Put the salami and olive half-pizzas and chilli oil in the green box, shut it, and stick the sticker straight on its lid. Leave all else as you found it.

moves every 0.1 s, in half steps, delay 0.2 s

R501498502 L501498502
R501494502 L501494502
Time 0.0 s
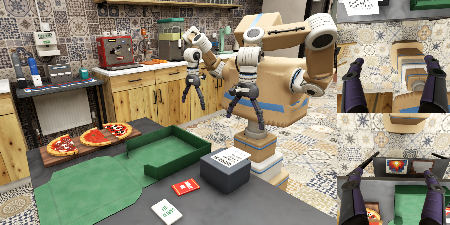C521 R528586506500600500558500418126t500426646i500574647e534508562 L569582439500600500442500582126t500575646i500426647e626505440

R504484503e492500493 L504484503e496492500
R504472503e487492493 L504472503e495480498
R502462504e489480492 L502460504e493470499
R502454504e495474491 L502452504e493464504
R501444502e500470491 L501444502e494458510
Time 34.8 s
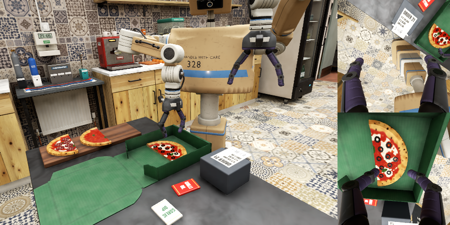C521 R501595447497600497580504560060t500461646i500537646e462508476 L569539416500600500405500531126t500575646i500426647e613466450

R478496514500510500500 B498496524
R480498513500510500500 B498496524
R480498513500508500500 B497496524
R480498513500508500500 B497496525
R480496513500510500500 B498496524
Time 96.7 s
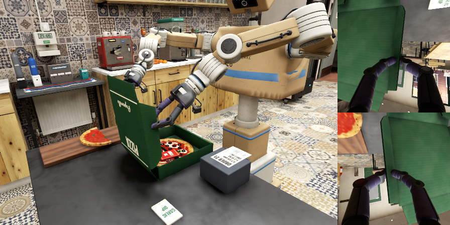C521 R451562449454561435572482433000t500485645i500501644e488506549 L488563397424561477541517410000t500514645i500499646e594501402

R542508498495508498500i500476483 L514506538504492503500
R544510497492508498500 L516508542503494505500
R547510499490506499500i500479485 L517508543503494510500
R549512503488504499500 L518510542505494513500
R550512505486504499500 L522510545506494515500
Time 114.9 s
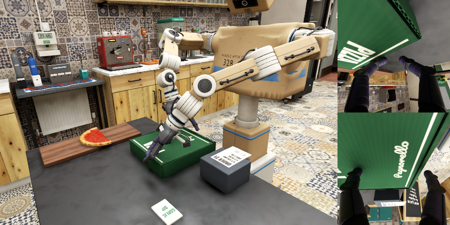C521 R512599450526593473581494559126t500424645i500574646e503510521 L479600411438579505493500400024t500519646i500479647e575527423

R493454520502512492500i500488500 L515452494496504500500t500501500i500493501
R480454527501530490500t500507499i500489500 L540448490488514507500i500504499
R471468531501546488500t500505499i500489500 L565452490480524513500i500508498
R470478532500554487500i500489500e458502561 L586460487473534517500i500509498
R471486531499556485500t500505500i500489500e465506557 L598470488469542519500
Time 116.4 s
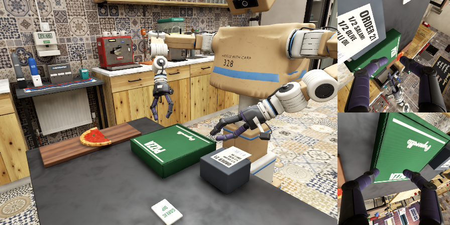C521 R489585470500585448571463440044t500464646i500524647e484510560 L542579405415550516448425459024t500520646i500480646e651518386

R485494515499526494500t500512500i500494500 L596530543475504534500e576546532
R497498506499508498500t500512500i500495500 L587536539477500533500e547540524
Rt500512500 L560544527479500529500e506548511
Rt500503499i500492498 L533554511482500526500e473560501
R499498503t500509496i500483492 L511556503485500522500
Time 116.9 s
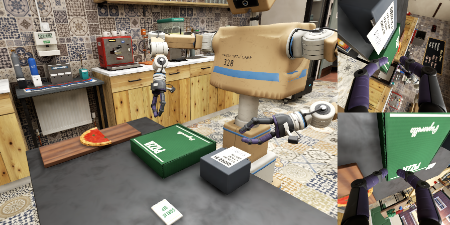C521 R485584473493585448554459426014t500483646i500513647e484510562 L565588415404528511471406480024t500520646i500480646e668529392

Rt500503500i500501500 L501546502488500516500
L499524503493500508500
L502506504
hold
hold
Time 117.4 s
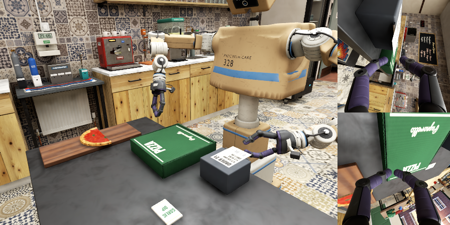C521 R485584473493585448554459426006t500488646i500511646e484510562 L566597414402517509482402488024t500520646i500480646e662540392

L499498503
hold
R501498502 L497498504
R500498500 L497498504
L497498504
hold
L501496502
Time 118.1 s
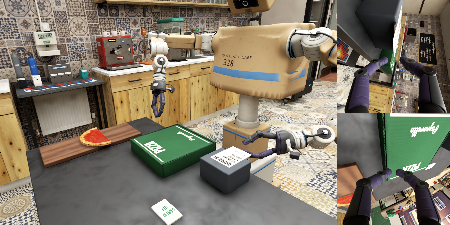C521 R485584473493585448554459426008t500488646i500512647e484510562 L565597415402517509482402488024t500520646i500480646e661541392

L501496502
L497498499
L485500492
L476502486
L473502483
L476498486
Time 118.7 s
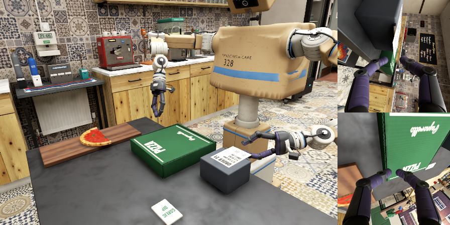C521 R485584473493585448554459426008t500488646i500512647e484510562 L563598413402517509482402488024t500520646i500480646e659541392

L490496494
hold
L501496502
hold
hold
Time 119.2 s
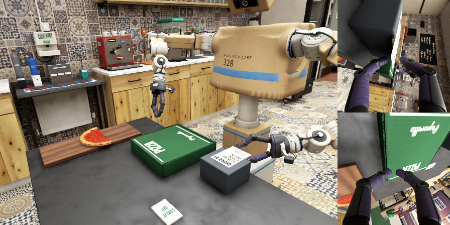C521 R485584473493585448554459426008t500488646i500512647e484510562 L559598410402517509482402488024t500520646i500480646e658541391

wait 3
Lt500495500i500505500
hold
hold
Lt500495500i500505500
Lt500495500i500505500
L502496504i500505500
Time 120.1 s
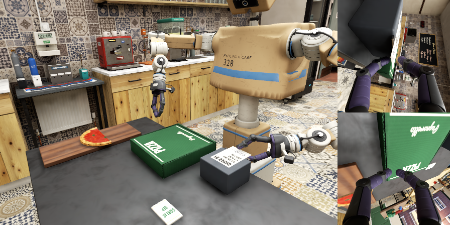C521 R485584473493585448554459426008t500488646i500512647e484510562 L559598410402517509482402488015t500516646i500484646e658541391

Lt500495500i500505500
Lt500495500i500505500
L501498502i500505500
Lt500496500i500505500
L501492502504500498500t500497499i500505498
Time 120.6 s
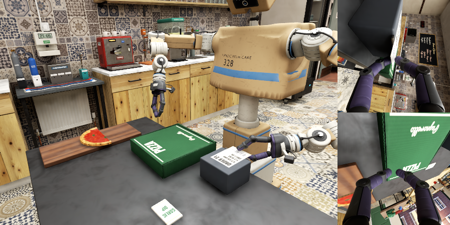C521 R485584473493585448554459426008t500488646i500512647e484510562 L559598410402517509482402488000t500508646i500491647e658541391

L497480499511500487500t500492496i500511494
L493466499516500475500t500488494i500518490
L491452496520500469500t500488493i500518490
L491444496521500468500t500488494i500519491
L490440494521500471500i500518491
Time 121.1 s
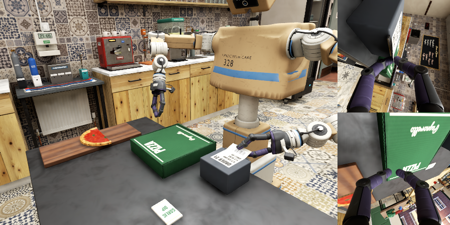C521 R485584473493585448554459426008t500488646i500512647e484510562 L558594410405528511471407479000t500506646i500493646e663532390

L489438497516500475500
L481434503509500486500
L467438518
L441464543
L420486562e397506469
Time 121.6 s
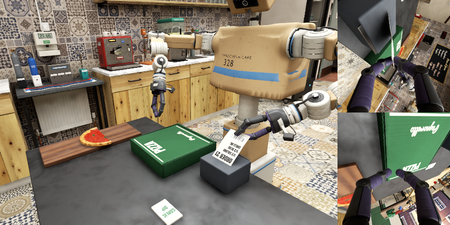C521 R485584473493585448554459426008t500488646i500512647e484510562 L554578409411544515454418467000t500506645i500494646e666523390

L411498571e379514474
L410500574e378518484
L415500573500500500500e376514497
L413498574e375516508
L415500573500500500500e379514520
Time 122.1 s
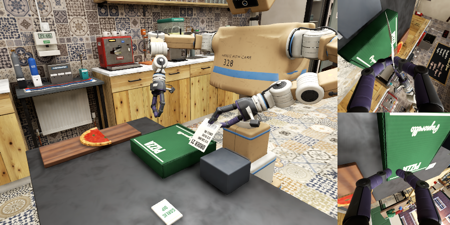C521 R485585473493585448554459426008t500488646i500512647e484510562 L531576426412544516453418467000t500506645i500494646e635526385

L415500573
L421502568
L435508556
L463522533
L489532513
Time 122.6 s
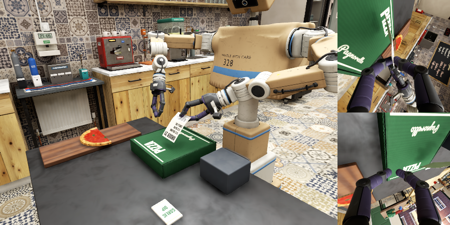C521 R485585473493585448554459426008t500488646i500512647e484510562 L508577445412544516453418467000t500506645i500494646e607530393

L501520502
hold
hold
hold
hold
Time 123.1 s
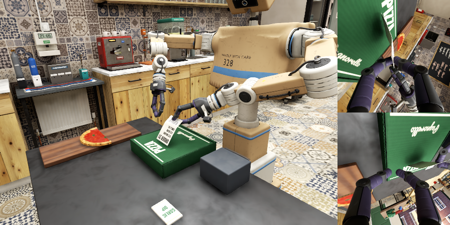C521 R485584473493585448554459426008t500488646i500512647e484510562 L505581447412544516453418467000t500506645i500494646e604533395

hold
L504498498
hold
hold
R502500478 L506516503500496500500
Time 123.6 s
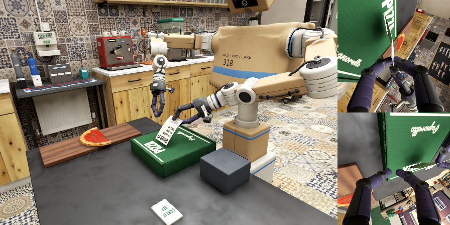C521 R485584473493585448554459426008t500488646i500512647e484510562 L505582447412544516453418467000t500506645i500494646e605533395

R504504452 L509532504500492500500
R505508429 L512536505500494500500
R505508417500502500500 L515534508502498499500
R504508416e530506413 L516530509504500495500e497510504
R506508422 L515528510508500489500
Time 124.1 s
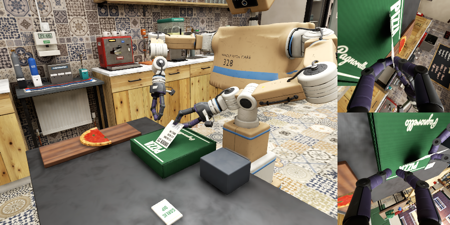C521 R485586461494585448554459426008t500488646i500512647e487512548 L506589448412545513454419465000t500506645i500494646e605540396

R503504439 L512526509513500482500
R504504457 L507520505515500478500
R511514467 L505510504512500484500
R519524472
R525528471
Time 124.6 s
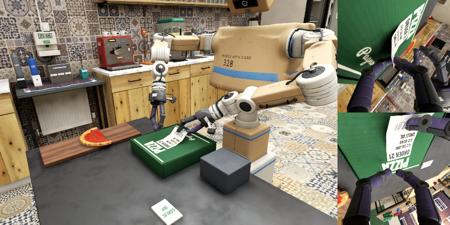C521 R486589443493585448553459426008t500488646i500512647e495514532 L509596450418554518444429457000t500506645i500494646e604538397

R525528471
R519524481
R511520492
R506516499
R507512505
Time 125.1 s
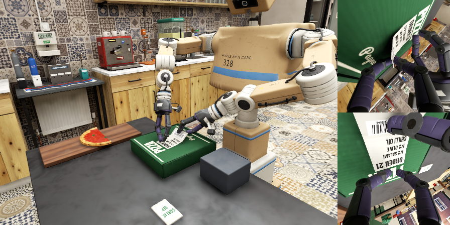C521 R491597436493585448553459426008t500488646i500512647e500520525 L509596450419555519443431456000t500506645i500494646e603538397

R512508509t500498501
R516506512
Rt500494502
Rt500493503 L501498502
Rt500492503
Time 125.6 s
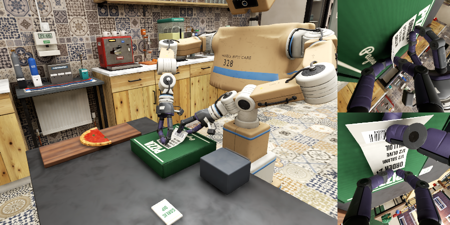C521 R493599436493585448554459426003t500492644i500512647e499521526 L509596450419555519443431456000t500506645i500494646e603538397

Rt500491504
Rt500490504
Rt500489504
Rt500489504
Rt500488504 L499498503
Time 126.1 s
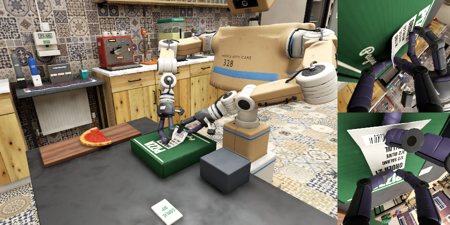C521 R493599436493585448554459426004t500491644i500512647e499521526 L509596450419555519443431456000t500506645i500494646e603538397

Rt500487504
hold
Rt500487505
Rt500487505
Rt500486505 L501496502
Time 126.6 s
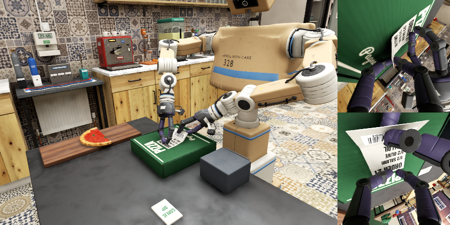C521 R494599436493585447554459426006t500490645i500512647e499521526 L509596450419555519443431456000t500506645i500494646e603538397

L503496501500504500500
Rt500487504 L504498498500506500500
Rt500486504 L505498497500508500500
L505498497
hold
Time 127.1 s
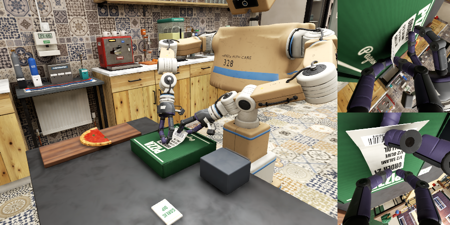C521 R494599436493585447554459426007t500489646i500512647e499521526 L509596450419555522441431458000t500506645i500494646e604537396

Rt500486504
hold
Rt500486504
R499510507 L498496501t500494497i500509496
Lt500501500i500501500
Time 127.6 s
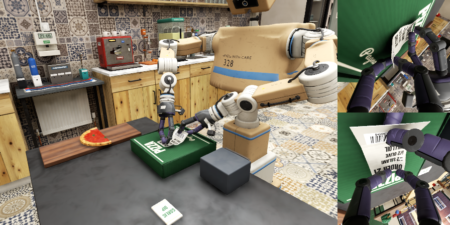C521 R494599436493585447554459426008t500488646i500512647e499521526 L510596449420555523441431459000t500506645i500494646e605537396

R499512507 L496496500t500502500i500498500
L494496501t500504500i500496500
L495494503t500511500i500488500
Lt500521500i500476500
L497494504i500473500
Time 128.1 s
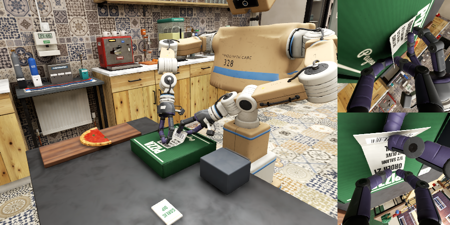C521 R494599436493585447554459426007t500488645i500512647e499521525 L509596449420555523441431459000t500509645i500492645e604537396

R501512506 L499494503i500476500
Rt500486505 L500494504t500503500i500483499
L504494507i500488499
L507492508499502498500t500500501i500492500
L509492509
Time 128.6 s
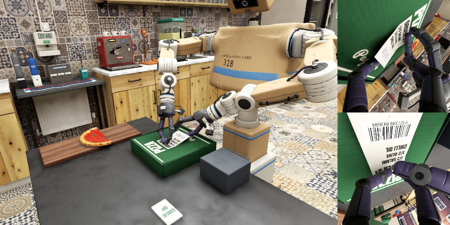C521 R494599436493585448554459426007t500489645i500512647e499521526 L508595448419555522441430459045t500529645i500467645e604536396

L508492507500500500500i500504501
L508492507i500510501
L507492505
Li500507501
hold
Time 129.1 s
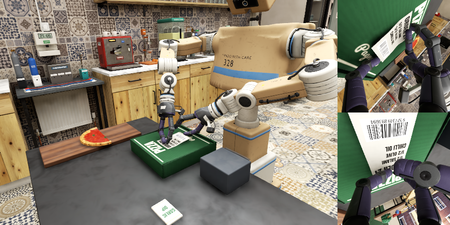C521 R494599436493585447554459426007t500489645i500512647e499521525 L510594450420555523441431459045t500529646i500467646e604535395

Li500503500
L499498503
L503498505
L509494509i500503500
L514492513
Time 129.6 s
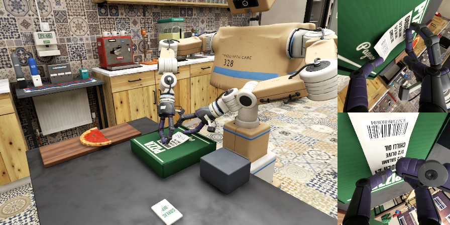C521 R494599436493585448554459426007t500489645i500512647e499521525 L510593450420556523440431459041t500529646i500471647e604535395

L516492512i500500499
L512494509i500499500
hold
L502498504
hold
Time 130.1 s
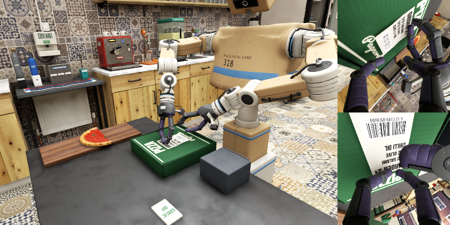C521 R494599436493585448554459426007t500489645i500512647e499521525 L513592452420555522441431459039t500529646i500473646e605535395

hold
L518492495503500496500
L534486486507500492500
L533492464515500478500
L525504446524500464500
L522512440525498462500
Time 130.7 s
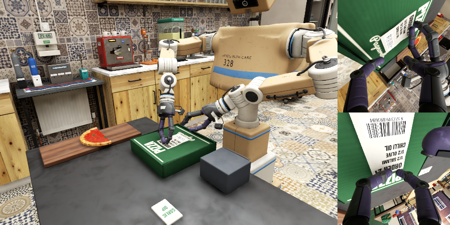C521 R494599436493585447554459426007t500489645i500512647e499521525 L519591448425560526435438455040t500529646i500472647e610531392

L518514445522498465500e503466494
L508520464512500480500e497486499
L499526478504500491500
R501508506 L500526491
R501506506 L500520500
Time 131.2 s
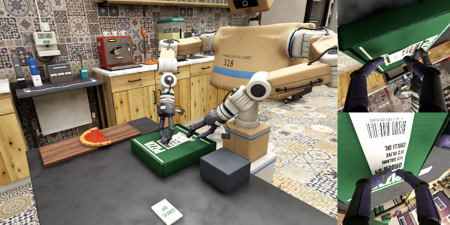C521 R494599436493585448554459426007t500489645i500512647e499521525 L522597436440571536424463447040t500529646i500472647e612526390

L501510502
Rt500486504
R499508507 Li500497502
hold
R502508508t500487503 Li500496502
R511506517 Li500495502
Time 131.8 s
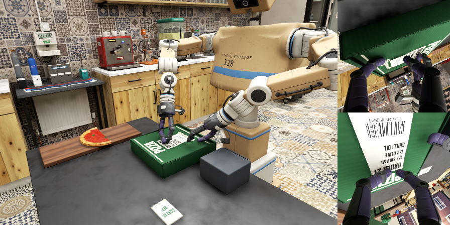C521 R494598436493585447554459426008t500488646i500512647e499521525 L523599436440571537424464447037t500529646i500474646e612527390

R522506524t500488503
R529506528 Li500495502
R531506529t500491503 Li500494502
R530506527502500499500t500492503
R532506526t500493503
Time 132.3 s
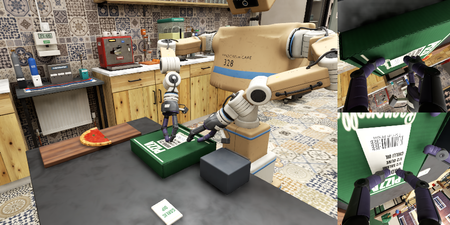C521 R499598441492585447554459426011t500485646i500512647e497521529 L523599436440571537424464447038t500529646i500474646e612527390

R532506526 Li500494503
R532504526t500494502 Li500493503
R532504526t500495502
R529506525t500496502
R529504525t500497501 Li500492503
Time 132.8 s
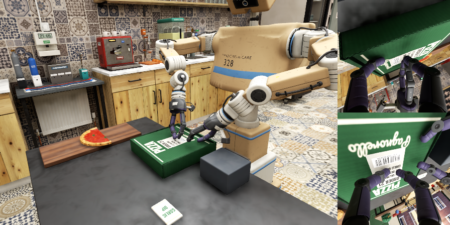C521 R507598446492585448554459426012t500484647i500512647e495521532 L523599436440571537424464447038t500529646i500474646e612527390

R528504523t500497501
R518504516t500498501
R507502508t500498501 Li500492502
Rt500498501 Li500491502
Rt500498501
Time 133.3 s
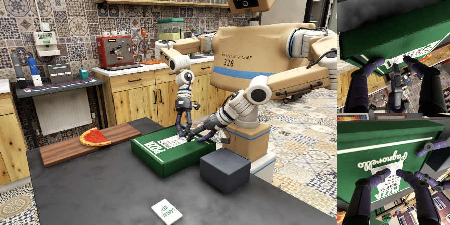C521 R512599450492585448554459426009t500486647i500512647e494522533 L522599436440571537424464447039t500529646i500473647e612527390

R499502503 Li500491502
R491502496t500498500 Li500491502
R482502487t500498500
R474502482 Li500490502
R474502482
R473502483
R473502483 Li500490502
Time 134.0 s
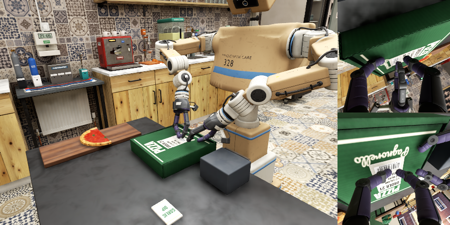C521 R508599447493585448553459426007t500488645i500512647e495522532 L522599436440571537424464446039t500529646i500473646e612527390

R473502483t500496502
R473502483t500495503
R473502483
R474502485t500493503 Li500489502
R473504483
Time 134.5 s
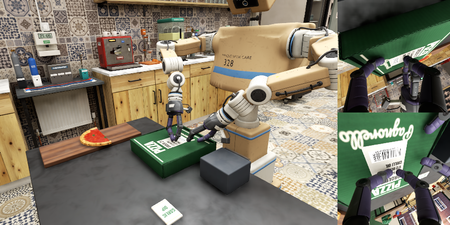C521 R501599441493585448553459426005t500491645i500512647e497522529 L522599436440571537424464446039t500529646i500473646e612527390

R473504483
R471502484t500491504
R474504485t500490504
R485504492t500489504
R494504501 L502508504
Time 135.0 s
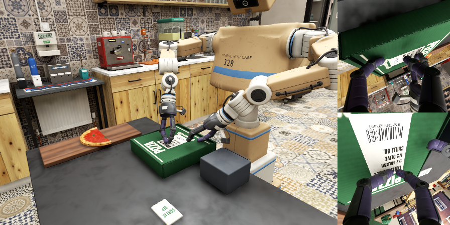C521 R494599436493585448553459426005t500491645i500512647e501523524 L522599436440571537424464446039t500529646i500473646e612527390

Rt500488504
Li500488503
R496500505t500482504i500506500 L502504504t500503500i500485502
R496478509t500468503i500518500 L503482501
R497456520t500464501i500518500 L508456498498500501500i500484502
R498448551t500470499 L525436484i500494500
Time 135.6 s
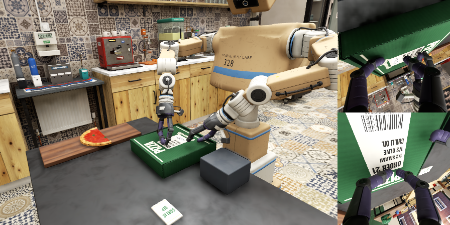C521 R492598435493585448554459426012t500486646i500514647e500522524 L522598435440571536424464446042t500530646i500471647e612526390

R498452585t500498499 L547430465i500507499
R500458605t500511500e447470590 L559428454i500510498
R497462613t500515500 L561432449i500509499
R496464614 L550444455i500505499
R494464615t500504499 L537456467
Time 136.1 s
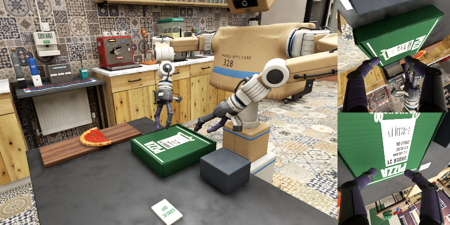C521 R492586453492585448554459426052t500462647i500530647e488514546 L533582426439571535424462446049t500531646i500466647e629516385

R494464615 L519476485
R495466612 L507490496
R496470593 L501496502
R499478569504500498500
R501486536
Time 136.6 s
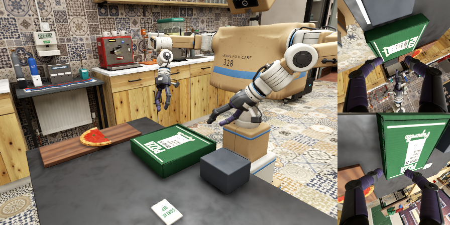C521 R490577483492585447553459426046t500469646i500531647e484510574 L540574420440571536424463447046t500531646i500469647e636514384

R502494512502500499500
hold
hold
hold
hold
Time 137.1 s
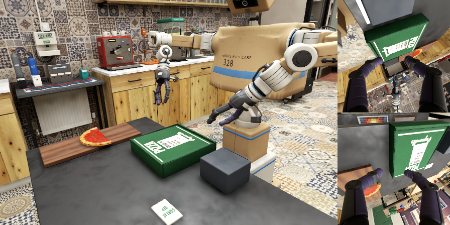C521 R490575490493585448553460425046t500468646i500531647e484509578 L539574420440571536424463447046t500531646i500469647e636514384

hold
hold
hold
hold
hold
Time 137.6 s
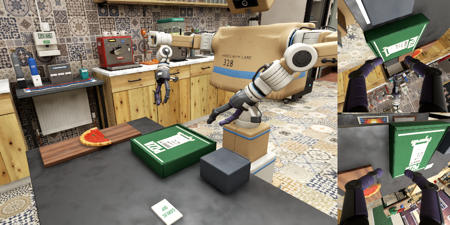C521 R490575490493585449553460425046t500468646i500531647e484509578 L539574420440571536424463447046t500531646i500469647e636514384

hold
hold
hold
hold
hold
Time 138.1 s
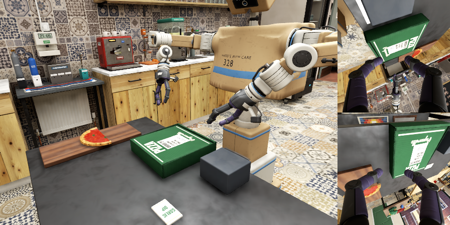C521 R490575490493585449553460425046t500468646i500531647e484509578 L539574420440571536424463447046t500531646i500469647e636514384

done
